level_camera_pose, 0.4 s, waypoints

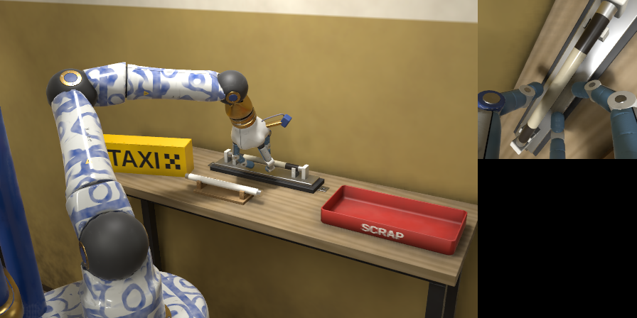R 35 532 1198, 26 88 41, -46 48 -75, 40, tips 0 -28 147, 24 14 147, -24 14 147. Base. Camera 581, -2 40 92, 100 4 0
R509633550526588541454548425040t500500500i500500500m500500500 B500500500

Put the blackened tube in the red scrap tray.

R509635550526588541454548425025t500505500i492496500m508495500
